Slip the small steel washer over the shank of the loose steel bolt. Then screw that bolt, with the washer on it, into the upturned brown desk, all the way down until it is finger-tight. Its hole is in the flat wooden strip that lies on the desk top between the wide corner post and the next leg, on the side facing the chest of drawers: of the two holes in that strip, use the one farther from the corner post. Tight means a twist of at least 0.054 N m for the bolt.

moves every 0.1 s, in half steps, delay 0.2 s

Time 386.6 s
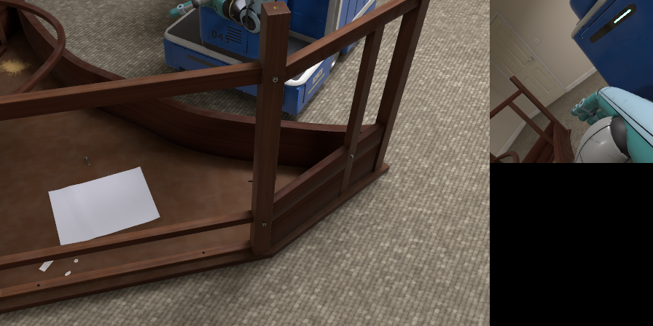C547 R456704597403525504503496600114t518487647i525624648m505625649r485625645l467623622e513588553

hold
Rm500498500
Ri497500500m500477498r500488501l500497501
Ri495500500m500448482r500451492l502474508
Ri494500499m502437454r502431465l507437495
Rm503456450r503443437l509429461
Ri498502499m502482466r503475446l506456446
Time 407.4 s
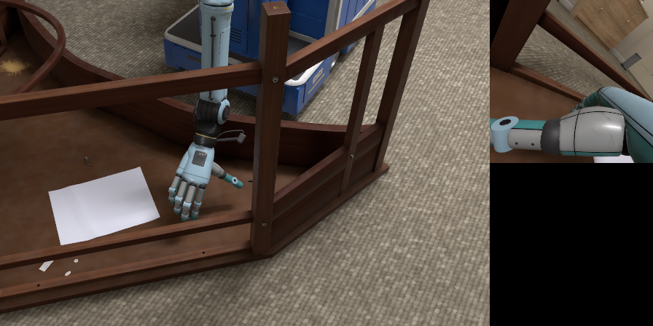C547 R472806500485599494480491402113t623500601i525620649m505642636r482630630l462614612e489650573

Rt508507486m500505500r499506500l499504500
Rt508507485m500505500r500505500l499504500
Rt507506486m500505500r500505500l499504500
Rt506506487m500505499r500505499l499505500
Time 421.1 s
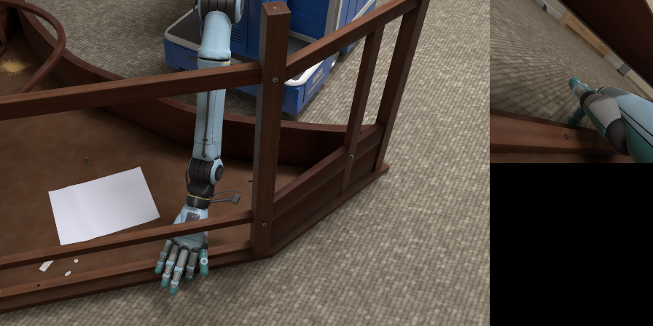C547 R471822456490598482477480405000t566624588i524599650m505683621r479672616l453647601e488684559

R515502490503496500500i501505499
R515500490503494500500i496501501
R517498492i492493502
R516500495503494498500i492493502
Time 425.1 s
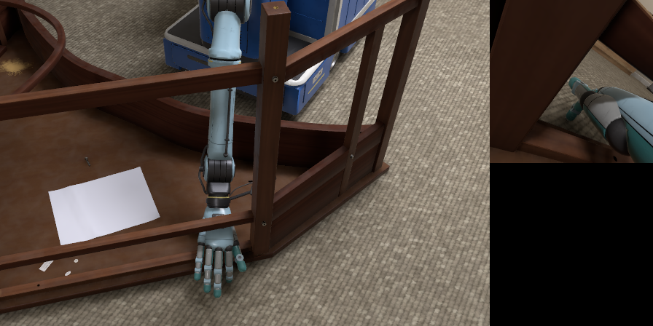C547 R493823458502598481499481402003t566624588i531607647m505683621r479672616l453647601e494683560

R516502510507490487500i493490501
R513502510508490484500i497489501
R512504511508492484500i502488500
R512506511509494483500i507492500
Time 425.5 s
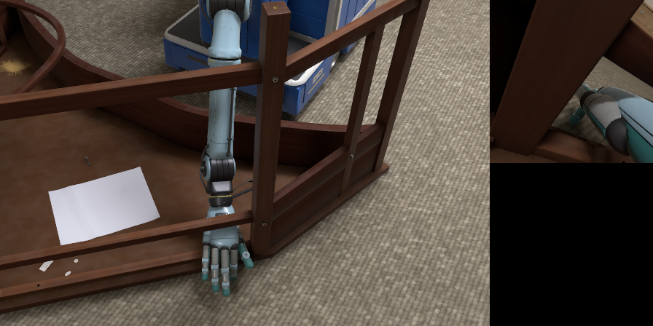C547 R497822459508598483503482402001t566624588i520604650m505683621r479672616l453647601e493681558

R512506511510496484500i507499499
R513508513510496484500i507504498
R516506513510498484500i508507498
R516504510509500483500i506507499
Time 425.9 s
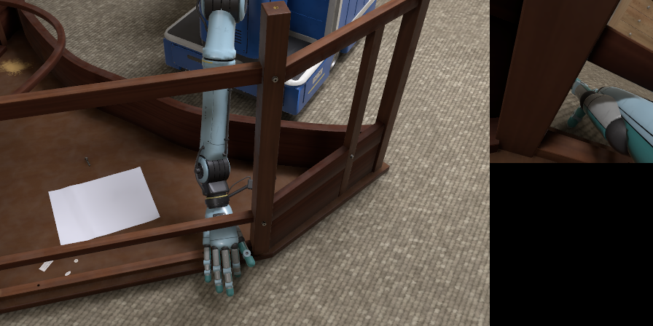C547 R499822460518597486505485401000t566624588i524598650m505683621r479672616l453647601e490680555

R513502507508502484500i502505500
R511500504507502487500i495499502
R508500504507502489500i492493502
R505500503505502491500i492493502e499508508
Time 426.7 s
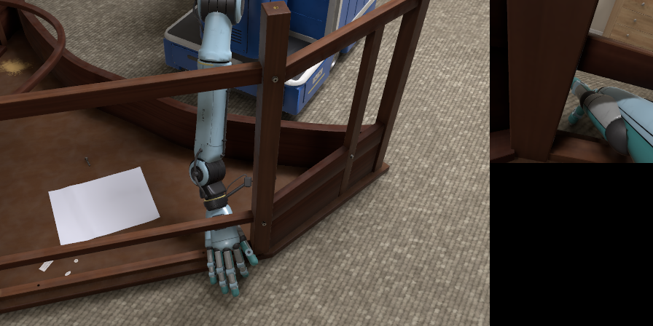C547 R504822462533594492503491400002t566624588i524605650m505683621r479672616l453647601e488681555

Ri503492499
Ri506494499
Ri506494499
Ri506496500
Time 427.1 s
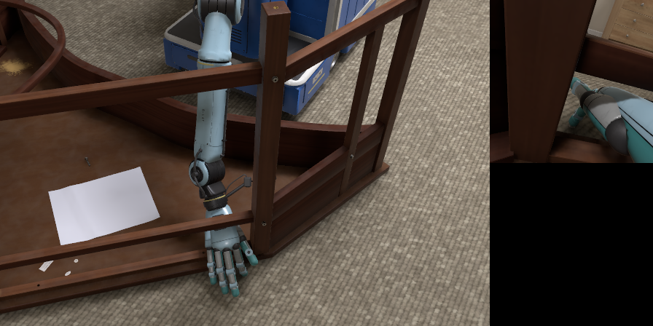C547 R504822461533594492503491400000t566624588i522601649m505683621r479672616l453647601e488681555

R501506504i504499501
R501504504i500503501
Ri495504501
R504504505504500499500i493506501
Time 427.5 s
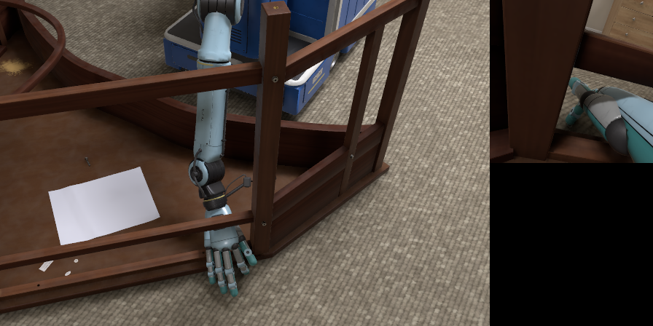C547 R504822462533594492502491400000t566624588i529599649m505683621r479672616l453647601e488682555

R504504502505502496500i493508500
R504506502507504492500i493511499
R507506502508504491500i493514498e500516510
R508506501510506490500i495514498e502516512
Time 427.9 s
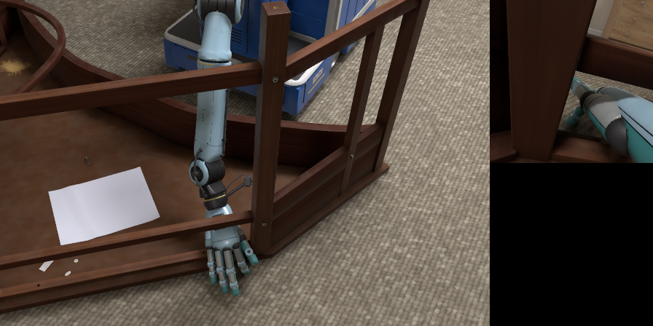C547 R505821462534594493502491400000t566624588i525599650m505683621r479672616l453647601e488681555

R510506500510506490500i498514498e505516509
R513506500511506491500i503515499e505514506
R516504498511506491500i508516499
R519504498511504491500i508514499
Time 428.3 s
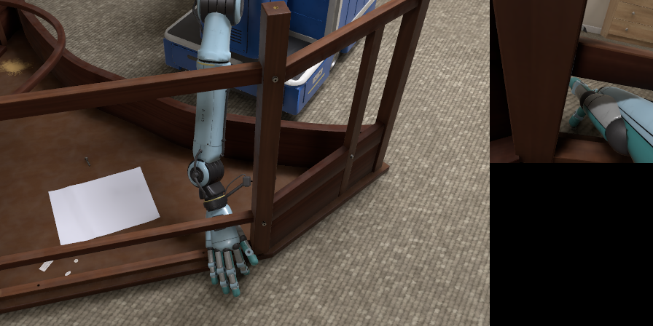C547 R506821462540592494500494400000t566624588i521600648m505683621r479672616l453647601e488683556

R516500498509504493500i508500501
R510496497506504495500i504492502
R509496498
hold
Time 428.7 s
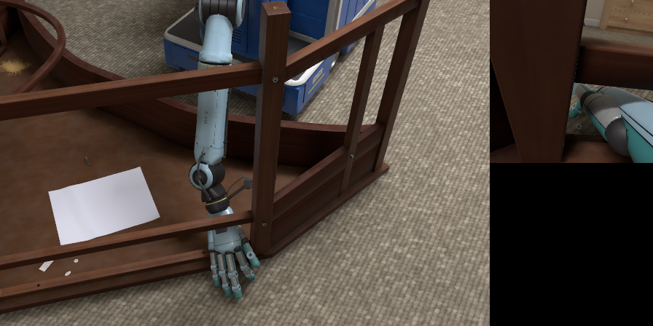C547 R509822462544590498497500400007t566624588i530615648m505683621r479672616l453647601e489685557

R503500500502500499500i501499500
R500500500
hold
hold
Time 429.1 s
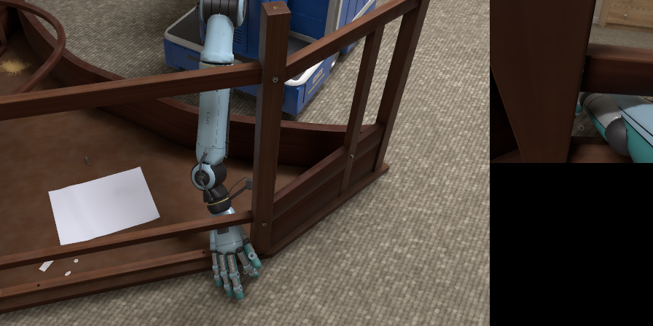C547 R510821462545589499495501400003t566624588i532607650m505683621r479672616l453647601e489684556

Ri501499500
R497496500498498501500
R491490502497496505500
R484486505495492507500
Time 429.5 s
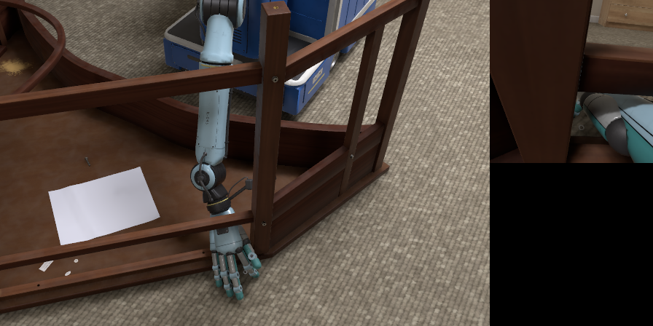C547 R510822462546589500495502400003t566624588i533607649m505683621r479672616l453647601e489684556

R478488507495488509500
R476494512496486508500
R474498513496486508500
R476498512496486508500
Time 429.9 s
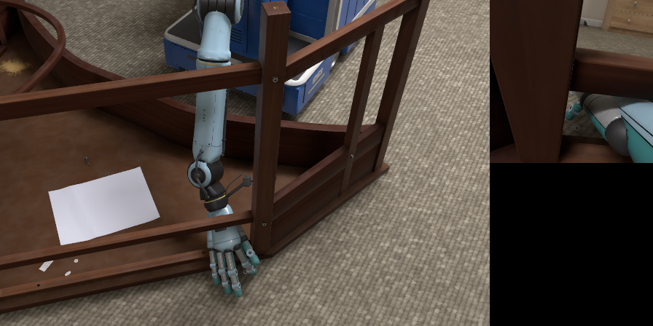C547 R507820463542591499500499400003t566624588i534607649m505683621r479672616l453647601e488681555

R478500510498488507500
R483498508498490507500
R485498507498492504500
hold
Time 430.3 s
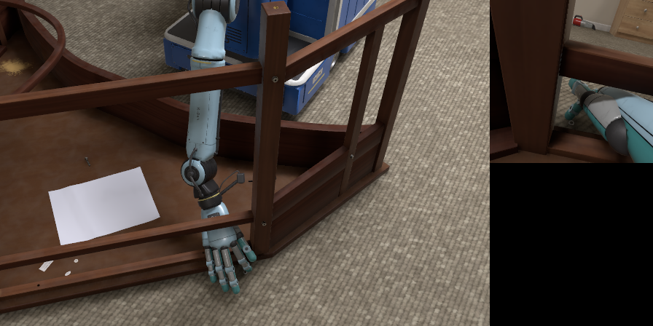C547 R503820465538593500508497400003t566624588i534607649m505683621r479672616l453647601e485680555

R494500502
hold
hold
Ri494508500
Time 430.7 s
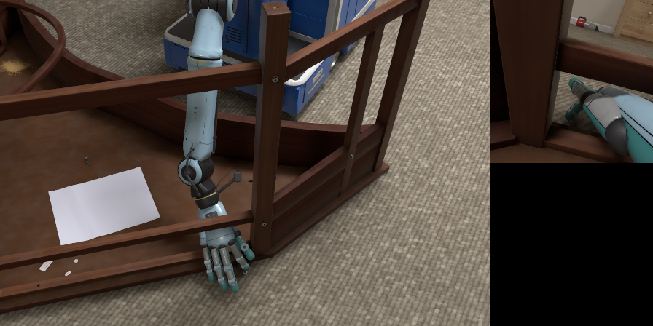C547 R501820465536593501511496401003t566624588i534607649m505683621r479672616l453647601e484679555

Ri493506500
Ri493504500
hold
hold
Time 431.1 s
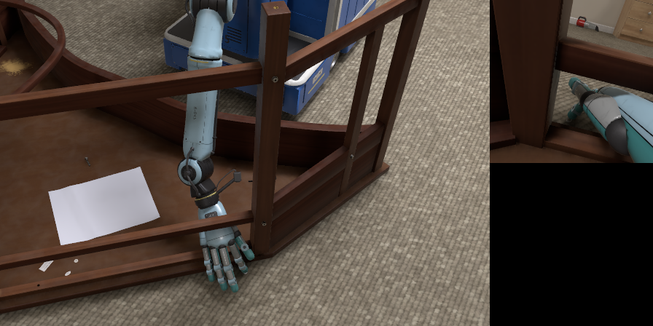C547 R501820465536593501511496401006t566624588i528613650m505683621r479672616l453647601e484679555

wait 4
R500502500498500501500
R498506501
R498510501
R498510501
R500510500
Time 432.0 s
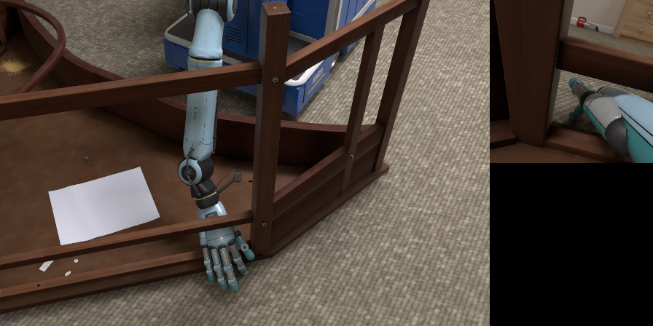C547 R501820465536593500511496401006t566624588i525613650m505683621r479672616l453647601e484679555

R503510500
R506506501500502497500
R510506503i499500499
R512506506502502496500i498502498
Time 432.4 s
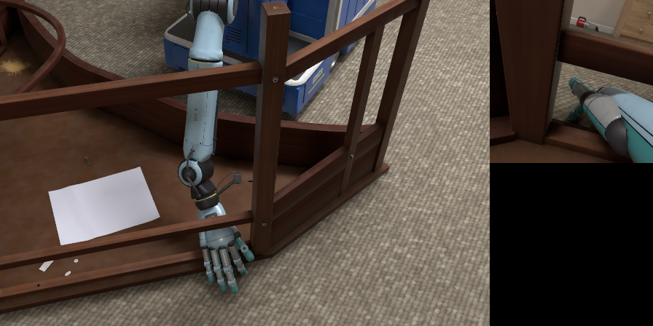C547 R501822465536593500511496401005t566624588i526612650m505683621r479672616l453647601e484682556

R514506504502502496500i498502498
R514504504503502495500i500503499
R514504504503502495500i502502501
R512504506503502495500i504496503
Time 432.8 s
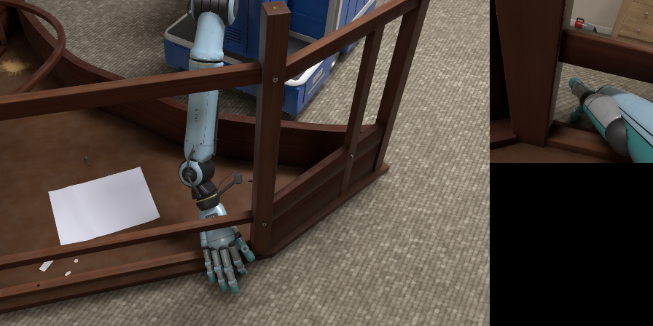C547 R502822465538592499509495401005t566624588i523612648m505683621r479672616l453647601e484683557

R512504506503502495500i505493503
R512504506502502496500i504492503
R512504506502502496500i502492502
R512504506503502495500i498494500
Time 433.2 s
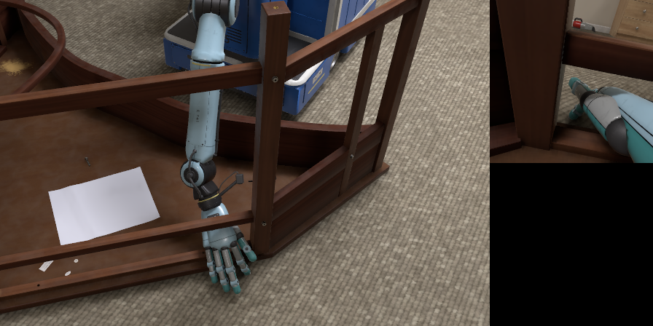C547 R504822465541591499507495400006t566624588i527613650m505683621r479672616l453647601e485684557

R512504506503504495500i494502498
R512504506503504495500i492507497
R509506505502502496500i492507496
Ri493508496
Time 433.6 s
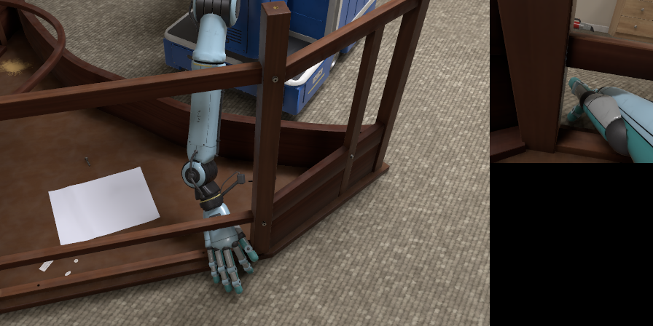C547 R506822465544590499506496400004t566624588i527610650m505683621r479672616l453647601e486684557

Ri495508497
R500504503i498505500
R500504503503502500500i503495503
Ri507493503
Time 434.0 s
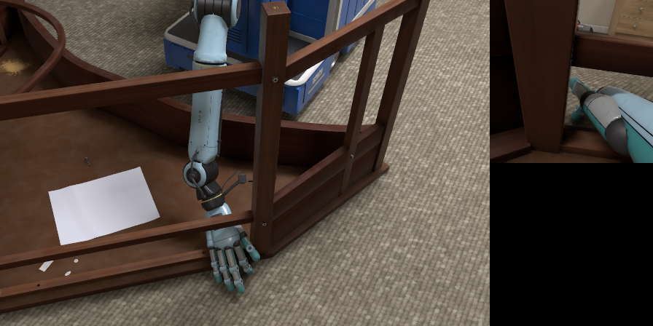C547 R507822466546589498505495400007t566624588i521615646m505683621r479672616l453647601e486685558

Ri507493503
Ri507492503
Ri503494502
R502502503i499497501
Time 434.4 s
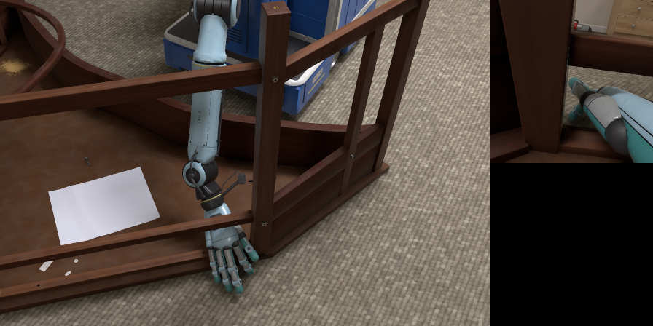C547 R507822466546589498504495400005t566624588i527612649m505683621r479672616l453647601e486685558

R502502503i493501499
Ri492508497
R502504503i492507497
R502504503502498503500i492507496
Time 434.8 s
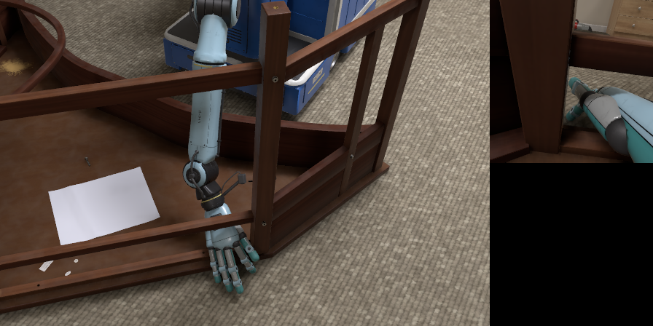C547 R507822466546589498504495400004t566624588i529609651m505683621r479672616l453647601e486685558

R504504502502496503500i492506496
R504502502502496503500i494505498
R504502502i498500501
R502502503502498503500i503493503
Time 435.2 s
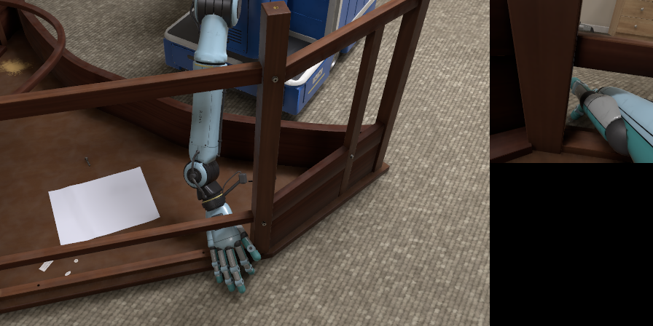C547 R508822466545589498506495400007t566624588i522615647m505683621r479672616l453647601e486685558

R502504503i507493503
Ri507493503
R502502503502500499500i507492503
R500498503499500498500
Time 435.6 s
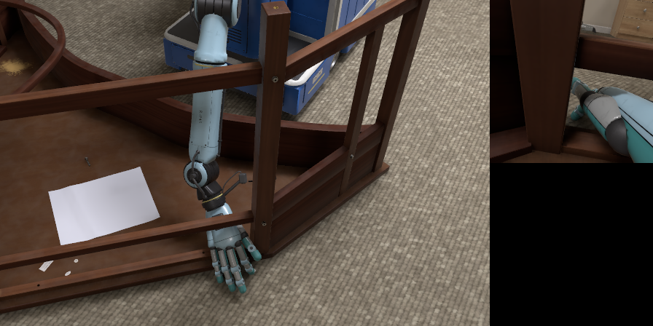C547 R508822466544590499507495400006t566624588i524613649m505683621r479672616l453647601e486684557

R495494504496500498500i500496501
R488492502493500501500i494503498
R482490499488502504500i494507497
R473492498486504508500i497505498e493494511
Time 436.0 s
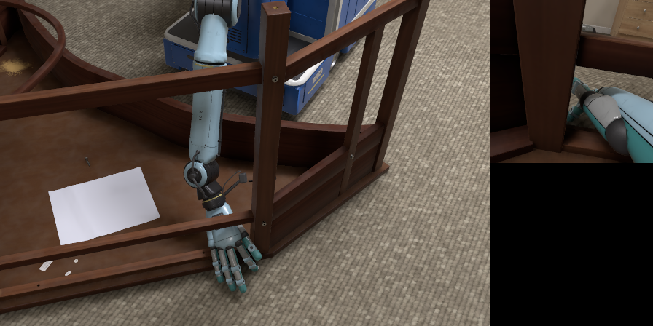C547 R508822466545590498507494400002t566624588i530606652m505683621r479672616l453647601e486684557

R467494501480506513500
R464496500475508517500i500501500
R467500503471510518500
R468502505469512519500
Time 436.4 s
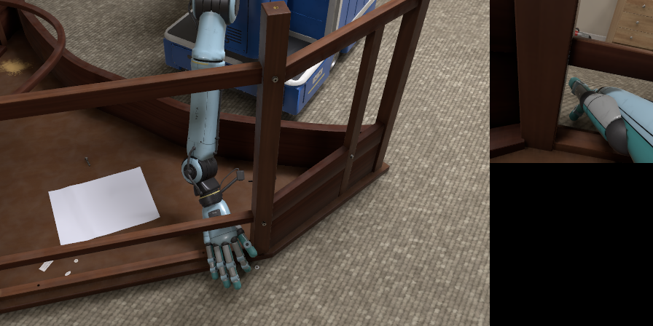C547 R504820466541591490506487401005t566624588i525612649m505683621r479672616l453647601e485683559

R472500507469514519500e511520540
R475498510472516520500e515510529
R476492512476520522500e521498519
R478486517481522521500e522482508
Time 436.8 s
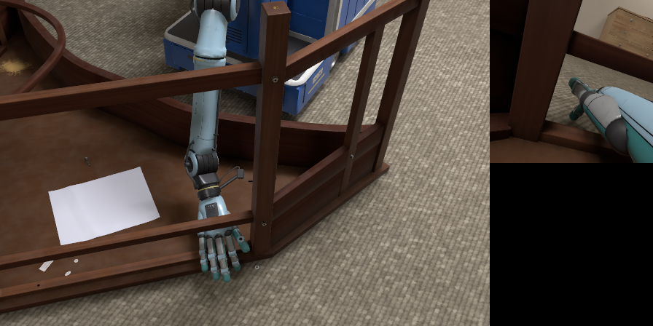C547 R498820466530591472502470405006t566624588i525613649m505683621r479672616l453647601e486685566

R480478529489522519500e520456489
R483470539497520512500e513434477
R484468551507518505500
R488474558511514501500
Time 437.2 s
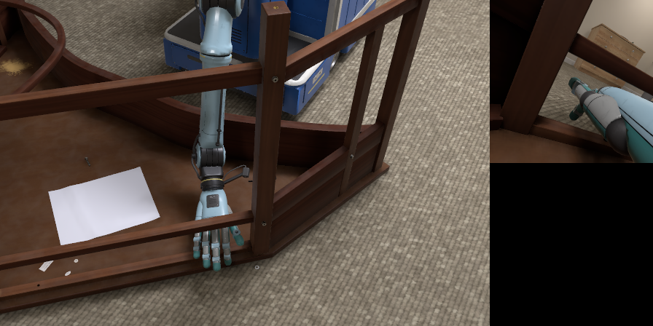C547 R493818468515590458495459409006t566624588i525613649m505683621r479672616l453647601e489683567

R495478561520510502500
R502480560525508503500
R505476557530506502500
R506476559530506499500
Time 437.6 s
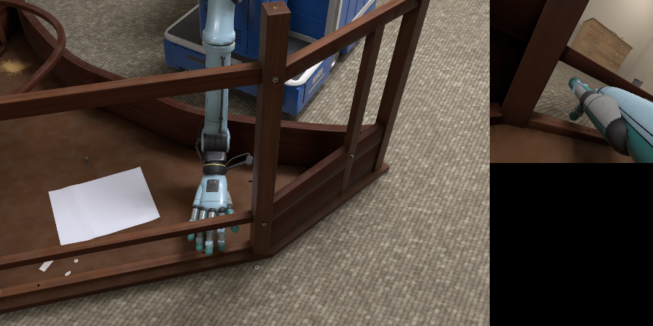C547 R490813477509592461487463408006t566624588i525613649m505683621r479672616l453647601e490670564

R508474558529508495500
R510472554528510493500
R511474545524510491500
R507478535521510491500
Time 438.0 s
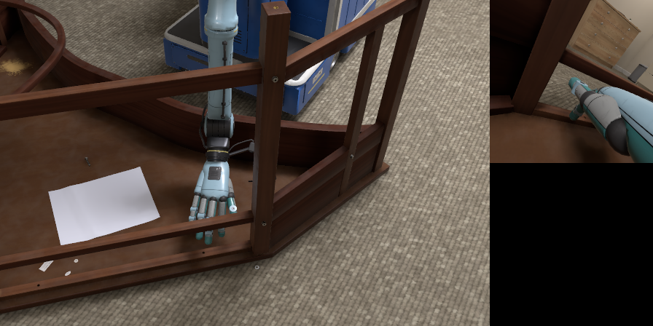C547 R491810488508597476483477404006t566624588i525613649m505683621r479672616l453647601e491657560

R505486522
hold
hold
hold
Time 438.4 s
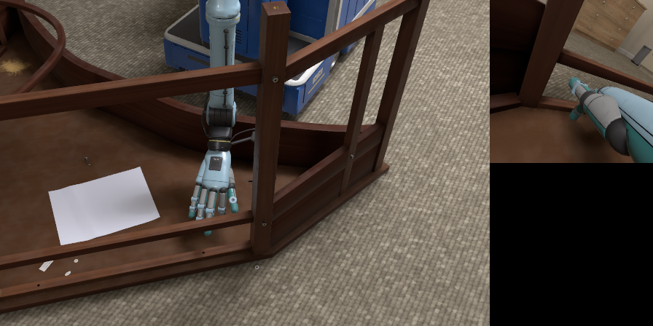C547 R492806495511599487477490403006t566624588i525613649m505683621r479672616l453647601e491648558

hold
hold
Ri500494500r501494507l501497504
R501500502i501483501r503487513l504493508
Ri502487502r504487512l506495506
